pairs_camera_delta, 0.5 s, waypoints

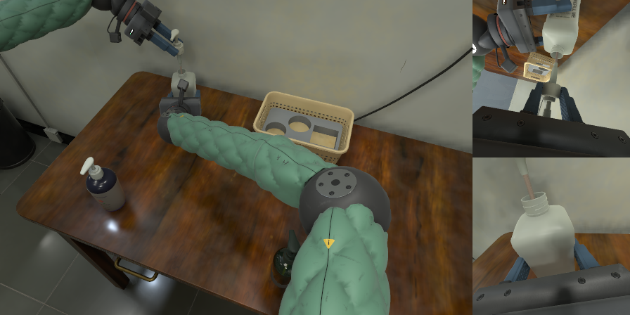R -156 -194 970, 0 -56 83, 100 0 0, 67. L -162 -296 840, 75 49 44, 16 -79 59, 31. Base. Camera 722, 0 -61 -79

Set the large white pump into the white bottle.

R: position x=+0 y=+0 z=+0 grip=-6 | L: position x=+0 y=+15 z=+17 rotation rx=+0.1 ry=+0.0 rz=+0.0 grip=-8 | base forward=+0 left=+0 turn_left=+0.0
